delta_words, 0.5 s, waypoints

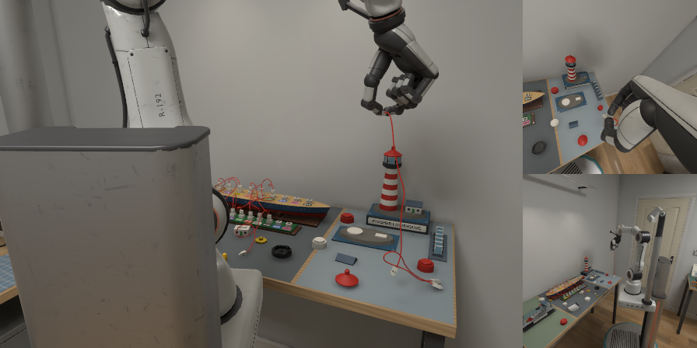R 263 116 806, -23 96 13, 94 19 29, 0, tips 25 52 155, 26 80 157, 9 64 90, -14 61 80, -31 59 73. Base. Camera 534, -1 29 96, 100 2 0

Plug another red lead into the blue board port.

R left 4 up 28 away 2 tipaway 2 tipright 3t500503499i500497498m500500502r500500500l501500501 B500500500
